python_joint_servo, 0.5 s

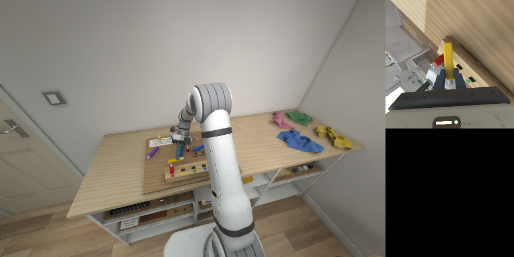R joints -5 33 100 20 85 -46, 467 112 126, -61 28 -74, 46 -64 -62, 21. Torso joints 494. Base. Camera 8 132 679, 77 -16 -62, -20 -98 0
arm.servo_j([-0.091, 0.577, 1.752, 0.342, 1.482, -0.803])
arm.gripper.move(0.021)
torso.move(0.494)
base.move(0.000, 0.000, 0.000)

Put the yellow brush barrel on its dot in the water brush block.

arm.servo_j([-0.140, 0.640, 1.664, 0.238, 1.749, -0.310])
arm.gripper.move(0.017)
